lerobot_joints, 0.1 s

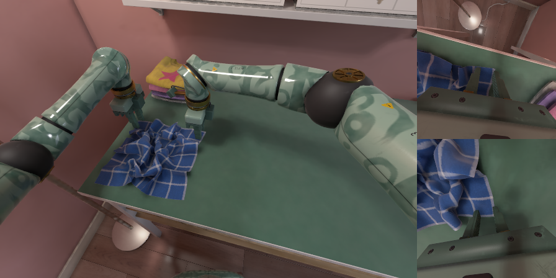R joints 97 -1 -99 62 -119 95 -43, 559 29 18, 0 0 -100, 98 -22 0, 29. L joints 69 26 -44 71 100 -133 -26, 609 249 18, 0 0 -100, 98 -21 0, 27. Torso joints 250. Base. Head 0 52. Camera 180 0 458, 62 0 -78, 0 -100 0
{"right_j1.pos": 96.8, "right_j2.pos": -0.6, "right_j3.pos": -99.1, "right_j4.pos": 61.7, "right_j5.pos": -119.0, "right_j6.pos": 95.4, "right_j7.pos": -43.5, "right_grip.pos": 26, "left_j1.pos": 68.6, "left_j2.pos": 25.8, "left_j3.pos": -43.6, "left_j4.pos": 71.3, "left_j5.pos": 99.7, "left_j6.pos": -132.9, "left_j7.pos": -25.6, "left_grip.pos": 25, "t1.pos": 250.4, "forward.pos": 0.0, "left.pos": 0.0, "turn_left.pos": 0.0, "pan.pos": -0.1, "tilt.pos": 51.6}

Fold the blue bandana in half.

{"right_j1.pos": 96.3, "right_j2.pos": -0.8, "right_j3.pos": -99.3, "right_j4.pos": 61.1, "right_j5.pos": -119.0, "right_j6.pos": 95.0, "right_j7.pos": -43.6, "right_grip.pos": 26, "left_j1.pos": 68.3, "left_j2.pos": 25.6, "left_j3.pos": -43.4, "left_j4.pos": 70.8, "left_j5.pos": 98.7, "left_j6.pos": -132.2, "left_j7.pos": -26.4, "left_grip.pos": 25, "t1.pos": 250.4, "forward.pos": -0.2, "left.pos": -0.2, "turn_left.pos": 0.0, "pan.pos": -0.1, "tilt.pos": 51.6}
